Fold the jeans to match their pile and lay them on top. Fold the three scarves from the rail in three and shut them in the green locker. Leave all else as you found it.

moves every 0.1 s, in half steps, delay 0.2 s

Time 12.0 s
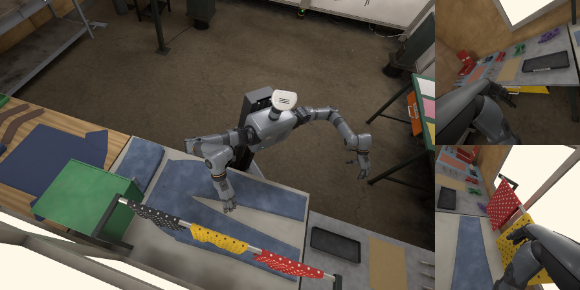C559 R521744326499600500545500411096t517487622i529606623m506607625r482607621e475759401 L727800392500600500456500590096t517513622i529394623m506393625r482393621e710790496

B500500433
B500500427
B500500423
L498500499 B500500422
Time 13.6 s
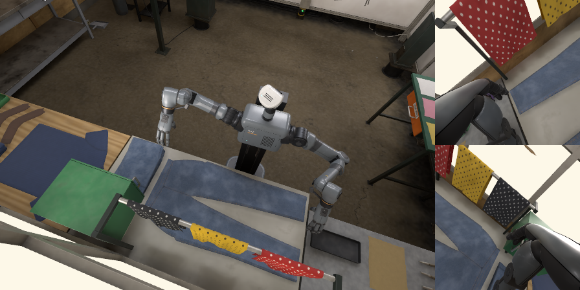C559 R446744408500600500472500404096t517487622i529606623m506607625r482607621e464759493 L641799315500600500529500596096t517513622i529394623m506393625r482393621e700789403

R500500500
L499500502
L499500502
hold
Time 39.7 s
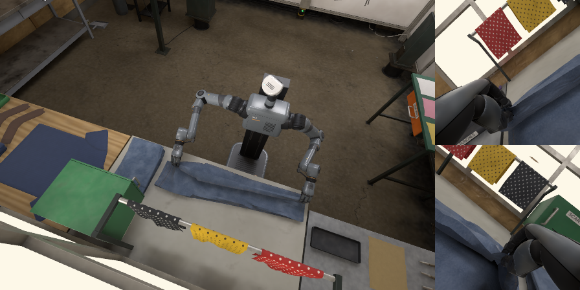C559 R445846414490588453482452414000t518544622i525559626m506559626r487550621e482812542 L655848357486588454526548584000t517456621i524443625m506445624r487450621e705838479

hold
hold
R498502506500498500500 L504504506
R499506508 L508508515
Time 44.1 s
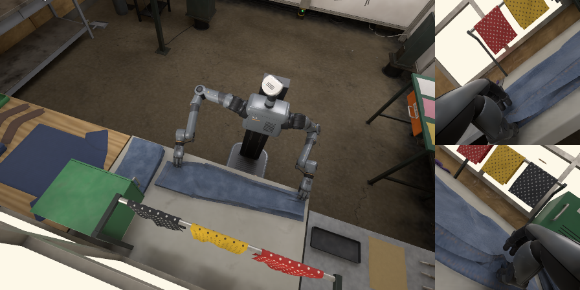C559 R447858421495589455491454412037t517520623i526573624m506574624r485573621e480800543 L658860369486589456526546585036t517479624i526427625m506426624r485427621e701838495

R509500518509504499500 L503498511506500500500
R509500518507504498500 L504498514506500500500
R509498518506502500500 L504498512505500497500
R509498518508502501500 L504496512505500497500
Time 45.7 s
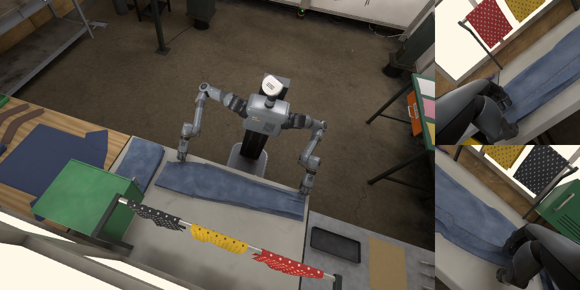C559 R454855434495597476479475406037t517520623i526573624m506574624r485573621e488804554 L661854376490595469527532591037t517479624i526427625m506426624r485427621e709828495

R503480503504502499500 L503480499503500499500e529450489
R502480501504502499500e499500497 L502482501e537428485
R503484499504502499500 L500486500e530436487
R501488498 L500490500e518456491
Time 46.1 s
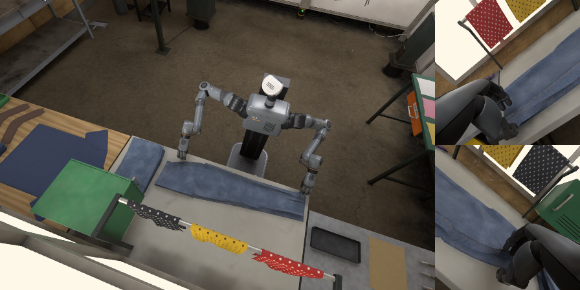C559 R455850435495598479477479405037t517520623i526573624m506574624r485573621e488802554 L661850376491595471528530591037t517479624i526427625m506426624r485427621e713822492

R500494500 Le508474494
L500498500502500501500
hold
hold
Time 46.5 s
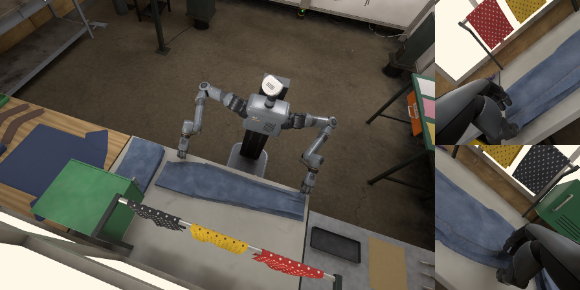C559 R456848434495598481476480405037t517520623i526573624m506574624r485573621e487802554 L661848376491595472528530591037t517479624i526427625m506426624r485427621e718811490

L499500496501506498500t500503500i500498500m500498500r500498500
L499498489503516497500t500508500i501492500m500492500r499492500
L497496482504526495500t500514500i501487500m500487500r499487500
L497496476506532496500t500517500i502484500m500484500r499484500
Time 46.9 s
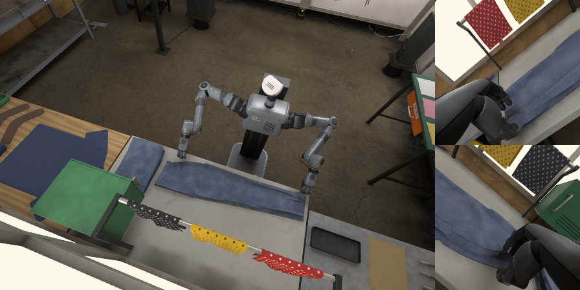C559 R456848434495598481476480405037t517520623i526573624m506574624r485573621e487802554 L661848376491596473531528591039t517481624i526426625m506425624r485426621e718810489

L495496475506534494500t500517500i502484500m500484500r499484500e512436445
L495496475506534494500r499489500e505460447
L495496477506534496500e501480452
L494496479506534496500e498488449
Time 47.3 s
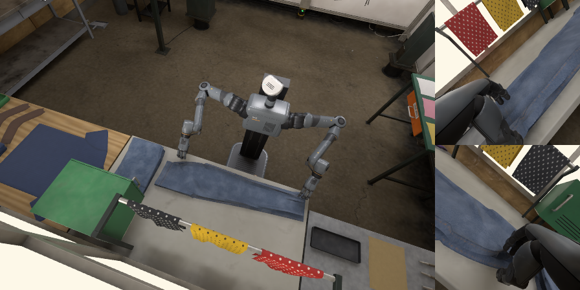C559 R456848434495598481476480405037t517520623i526573624m506574624r485573621e487802554 L660848371490597480554522581076t517499624i528407625m506407625r483407621e722796479

L494498479508536494500e497488446
L492498480508536494500e494486441
L492500480506536496500e490478440
L494500481506534496500
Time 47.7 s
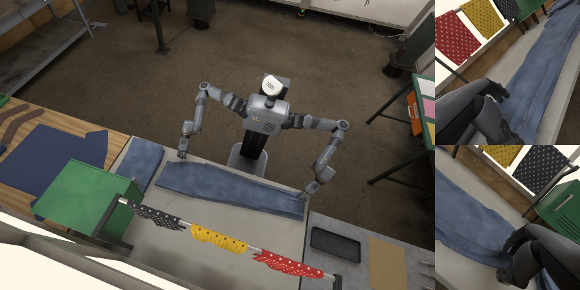C559 R456848434495598481476480405037t517520623i526573624m506574624r485573621e487802554 L659847366490599488574516565083t517503624i528404625m506404625r483404621e721792468

L495498484506534496500
L495500484504536495500
L495504484502536494500
L495504484499536496500e485516451
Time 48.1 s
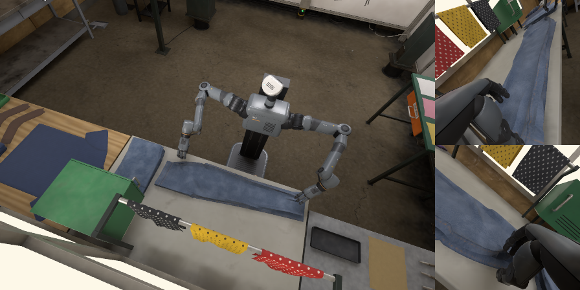C559 R456848434495598481476480405037t517520623i526573624m506574624r485573621e487802554 L657847363491600495589510544083t517503624i528404625m506404625r483404621e719788455

L494508485499536496500e487536458
L494510487501536496500e484550459
L492514487501536496500e478552457
L494516485500534494500e475546456
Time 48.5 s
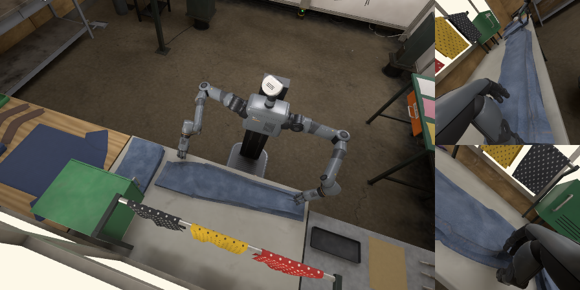C559 R456848434495598481476480405037t517520623i526573624m506574624r485573621e487802554 L657848360494600497598506521083t517503624i528404625m506404625r483404621e716791445

L494516485500534494500e472538457
L494518487499534496500e471532459
L495516490499532496500
L496514492501526496500
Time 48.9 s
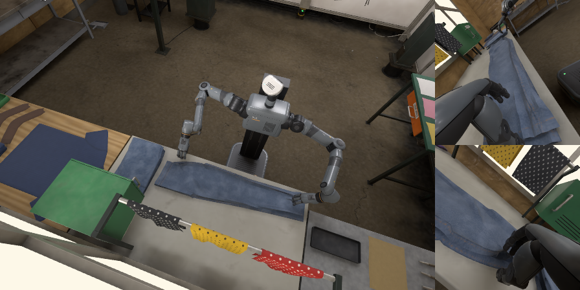C559 R456848434495598481476480405037t517520623i526573624m506574624r485573621e487802554 L656852356498600499600502490083t517503624i528404625m506404625r483404621e710801435

L497510495501520498500
L499508497501514498500
hold
hold
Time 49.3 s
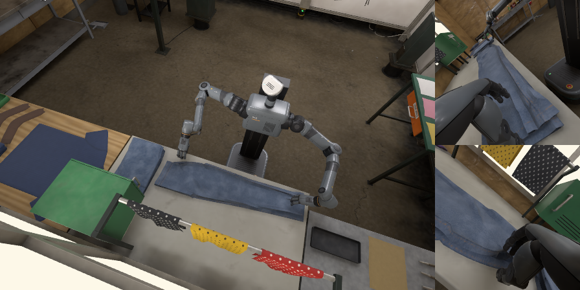C559 R456848434495598481476480405037t517520623i526573624m506574624r485573621e487802554 L655855355500600500596500472083t517503624i528404625m506404625r483404621e705806428

L500500500
hold
L500502500
L497512501499500502500
L496524501500500506500
L496526501502500507500
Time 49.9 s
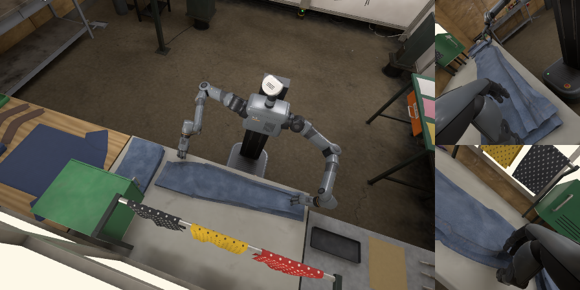C559 R456848434495598481476480405037t517520623i526573624m506574624r485573621e487802554 L655856355500600500596500471083t517503624i528404625m506404625r483404621e704806427

L496522501
L497516501
L499510502499500502500
L500506500
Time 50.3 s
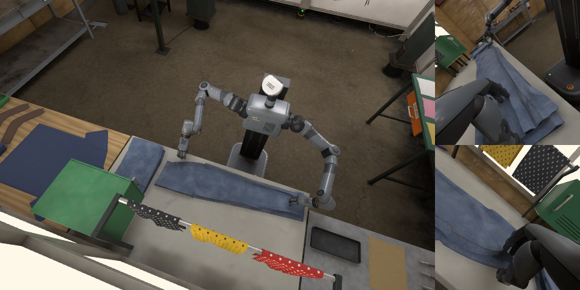C559 R456848434495598481476480405037t517520623i526573624m506574624r485573621e487802554 L654861355497600501596504471083t517503624i528404625m506404625r483404621e703809428

L500506500
L500508500
hold
hold
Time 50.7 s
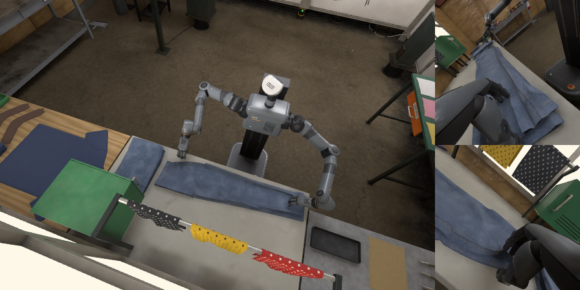C559 R456848435495598481476480405037t517520623i526573624m506574624r485573621e487802554 L654862355496600500596504471083t517504624i528404625m506404625r483404621e703810428

L500508500
Lt500499500m500499500
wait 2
Lt500495501i500501500m500501500r500504500
L500508500501500498500t500487502i500506501m500504500r501506500
Lt501475501i499513501m500507500
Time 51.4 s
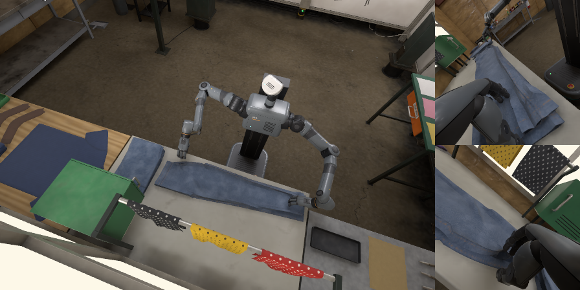C559 R456848435495598481476480405037t517520623i526573624m506574624r485573621e487802554 L654862355496600500596504471084t517504623i528404625m506404624r483404621e703810428

L497508501t502462498i499520501m500511500
L497508501t503459494i498522499m500513499r500502500
L497510501501500498500t503467492i499520498m500514499r500506500
L497508501t502481492i498521495m500518498r501511500
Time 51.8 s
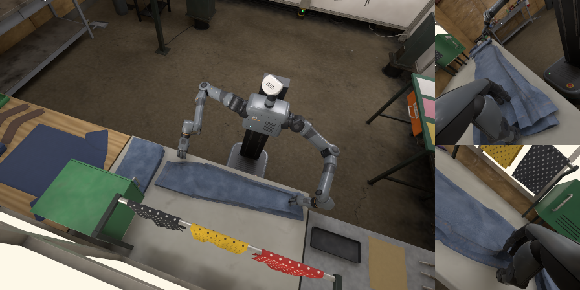C559 R455848435495598481476480405037t517520623i526573624m506574624r485573621e487802554 L653862355498600500596502471049t517479624i527417626m506411624r484410621e703810428

Lt500495498m500517499r501515500
L502508501t499503501i499510498m500510500r501510500
L500506500t499516505i500497501m500498501r500502500
L500506500t498522505i501492502m500494501r500500499
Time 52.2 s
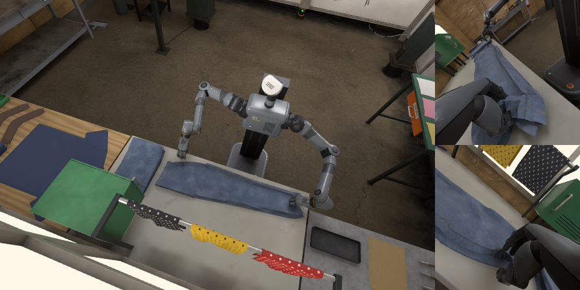C559 R455848435495598481476480405037t517520623i526573624m506574624r485573621e487802554 L652862355498600500596502471009t519457618i525433623m506429623r485422621e703810428

L497506501t499527504i501485501m500488501r499494500
Lt499516502i501492501m500496501r500502500
L495506503t500512501i501489501m500494502r500498500
L495506503t500501500i500495501m500499501r500502500
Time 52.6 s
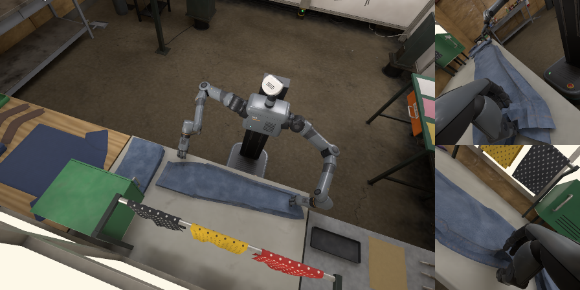C559 R456848434495598481476480405037t517520623i526573624m506574624r485573621e487802554 L652862356498600500596502471039t517481623i526426624m506423624r485421621e703810428

L496508501m500498501
L496508501t500494499i500501500m500500501r501506500
L495508503t500486498i500506499m500503499r501507500
L493508502t501475495i499513498m500506499
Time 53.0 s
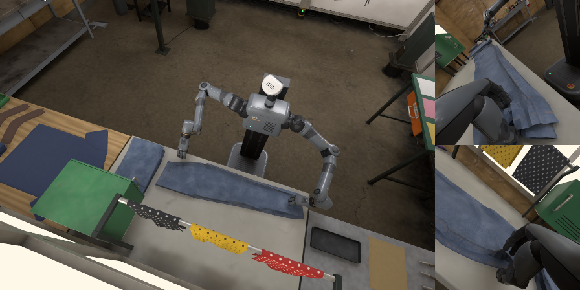C559 R456848434495598481476480405037t517520623i526573624m506574624r485573621e487802554 L651862356498600500596502471046t517485624i526423625m506423624r485422621e703810428

Lt503464489i498519496m500509498
L497506501t504466487i498521495m500511498r500503500
L497506501t503479492m500510499r501506500
L497506501t502489496m500508499r501507500
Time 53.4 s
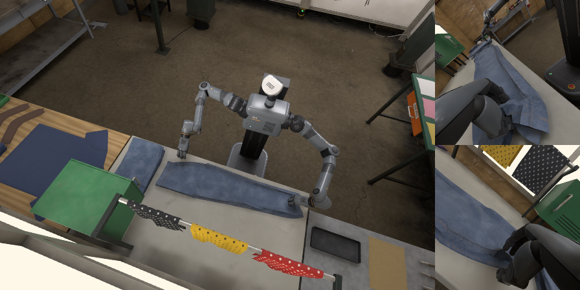C559 R455848435495598481476480405037t517520623i526573624m506574624r485573621e487802554 L650862356498600500596502471015t518463620i525434623m506429623r485429621e703810428

L496508501t501494499i499511498m500505500r501507500
L496508501t501495499i499510498m500504500r501506500
L495508503t501497500i499509499
Lt501493498i499509497m500504499r500504500
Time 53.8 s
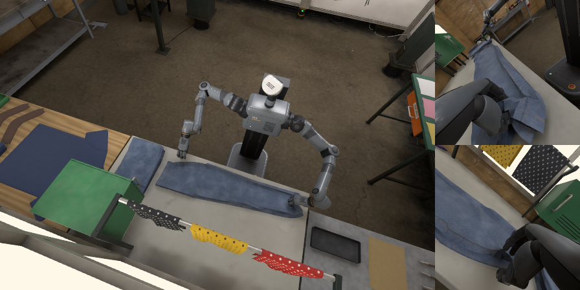C559 R456848435495598481476480405037t517520623i526573624m506574624r485573621e487802554 L649862356498600500596502471002t518455618i525437623m506436623r486435621e703811428

L496508501t501493498i499508498
L495508503t502485494i499512496m500506499r500503500
L495508503t502483493i499513495m500506498
L495508503t504476488i499518493m500508497
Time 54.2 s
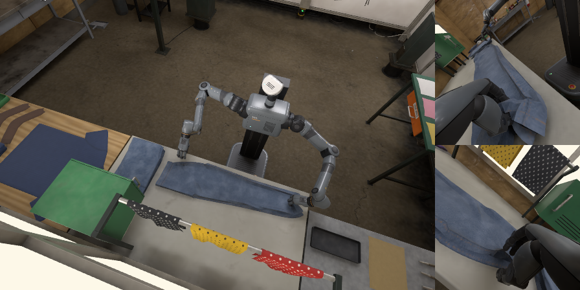C559 R456848435495598481476480405037t517520623i526573624m506574624r485573621e487802554 L648862357498600500596502471002t518458620i525439624m506439623r486440621e703811428

L495510503t504474486i498520492m500509496r500502500
L495508503t504473486
L495508503m500510496
L493508502t504473485i498521491r500502499
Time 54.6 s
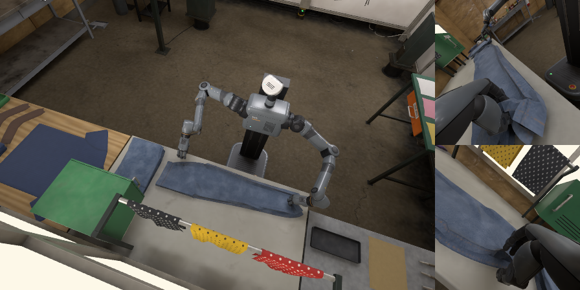C559 R456848435495598481476480405037t517520623i526573624m506574624r485573621e487802554 L647862357498600499596501471001t517457620i525440624m506440623r486442621e703811428

L493508502i498522491m500511496
Lt505473485
Lr500501500
Lt505472484i498522490
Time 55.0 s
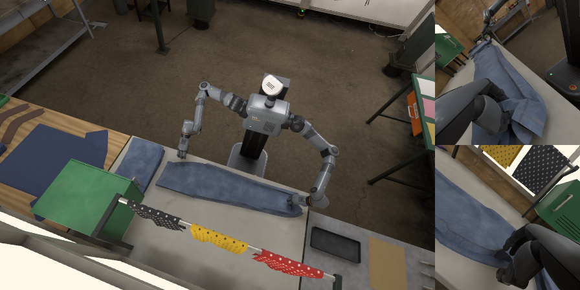C559 R456848435495598481476480405037t517520623i526573624m506574624r485573621e487802554 L646862357498600500596501471000t517456620i525439624m506440624r487444621e703811428

Li498523490m500511495r500501500
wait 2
L497506501
L497494501
L496478501501502498500r500501500
L491456501t505471484
L489440503501500498500
L482434504501500498500m500512495
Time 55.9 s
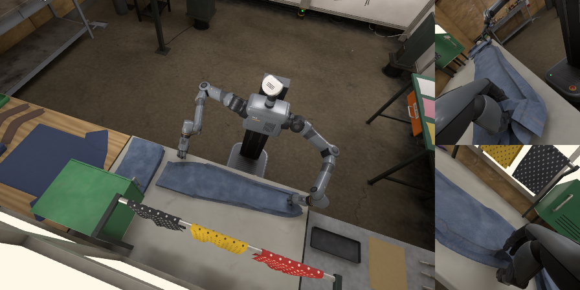C559 R456848434495598481476480405037t517520623i526573624m506574624r485573621e487802554 L646860357499600500595501470000t517457620i525440625m506440624r487445621e703810427

L475438506r500501500
L470440509
L465442512
L460444512i498524490
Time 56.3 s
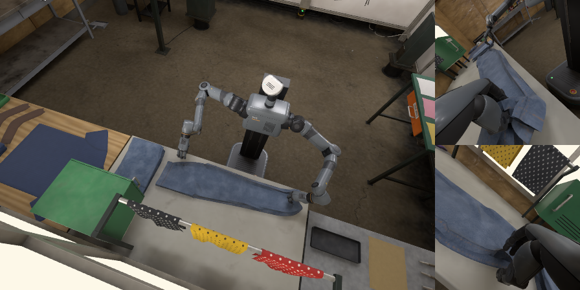C559 R456848435495598481476480405037t517520623i526573624m506574624r485573621e487802554 L642848358500600500595500470000t517456620i525439625m506440624r487445621e703806426

L456448513
L454452512t505471484
L454454512i498524489r500501500
L451454513t505470483m500513494e485486480
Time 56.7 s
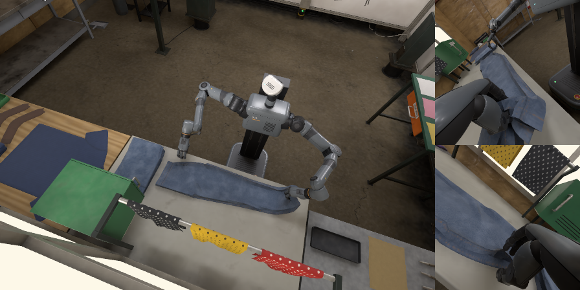C559 R456848434495598481476480405037t517520623i526573624m506574624r485573621e487802554 L633834361500600500595500470000t517456620i525439625m506440624r487446621e701803423

L448456517
L446460518
L444468517i498525489
L442478517501500498500
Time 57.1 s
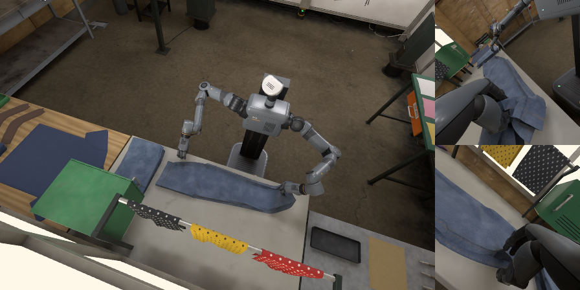C559 R456848434495598481476480405037t517520623i526573624m506574624r485573621e487802554 L622824364500600500596500470000t517456621i525439625m506440624r487446621e698801419

L439484518499500496500
L437488519497500495500
L437492519497500495500
L434494520498500493500
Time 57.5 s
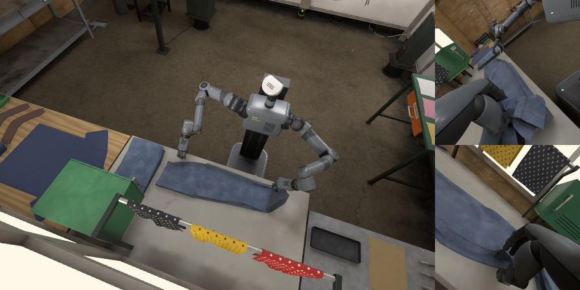C559 R456848434495598481476480405037t517520623i526573624m506574624r485573621e487802554 L609819368502600500595498470000t517456621i525439625m506440624r487446621e692801413

L434496520498500493500r500501500
L435496519496500494500
L437498519496500492500
L436504521496500492500
